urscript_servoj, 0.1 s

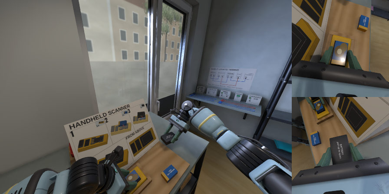R joints 101 29 -47 45 -84 103 -89, 633 -256 88, -16 63 -76, 97 24 -1, 55. L joints 90 30 -71 115 57 -64 -161, 488 -15 49, 30 -57 -76, -88 -48 1, 47. Torso joints 376. Base. Camera 216 -21 500, 92 -21 -33, -22 -98 0
servoj([1.7547, 0.5131, -0.8285, 0.7863, -1.4622, 1.7969, -1.5561]) # right
rq_move(127) # right
servoj([1.5744, 0.5251, -1.2420, 2.0129, 0.9913, -1.1246, -2.8183]) # left
rq_move(146) # left
set_torso([0.376])
set_base([0.000, 0.000, 0.0000])

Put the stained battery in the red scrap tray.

rq_move(150) # right
servoj([1.5745, 0.5242, -1.2422, 2.0122, 0.9911, -1.1250, -2.8182]) # left
rq_move(186) # left
set_base([0.000, 0.000, 0.0001])
